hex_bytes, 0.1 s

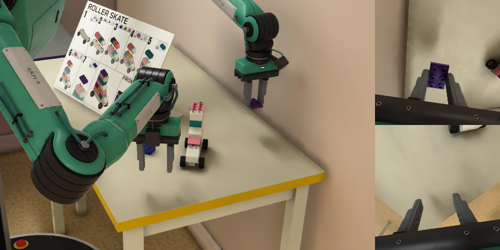R -55 727 1177, 1 100 1, 99 -1 -11, 54. L 200 684 1454, -1 100 1, -91 0 -41, 30. Base. Camera 799, 1 47 89, 100 -3 0

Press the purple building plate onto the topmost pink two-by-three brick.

8008008008008008008148158DD7668078048A9FFF800800800
